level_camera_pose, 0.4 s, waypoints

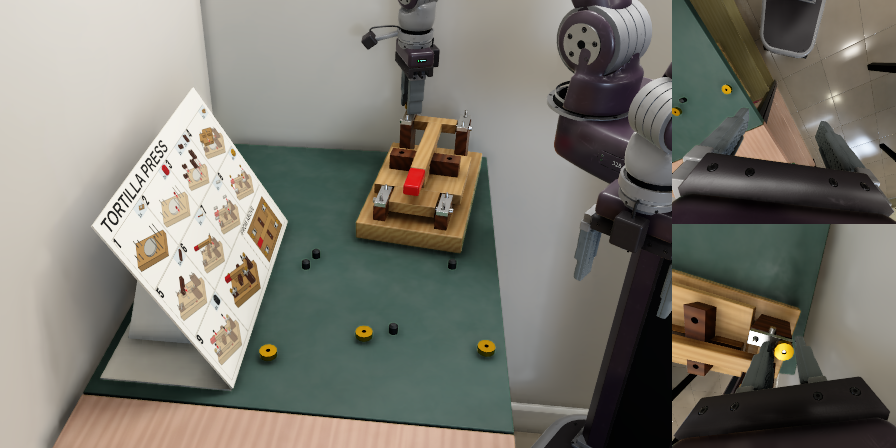R 147 601 1326, 0 100 0, -20 0 98, 32. L 343 545 676, 0 100 0, 73 0 -68, 94. Base. Camera 1602, 0 56 83, 100 1 0
R537650582500600500480500598032 L586636419500600500573500432094 B500500500

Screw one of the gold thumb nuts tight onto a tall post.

R537650582500600500408500539032
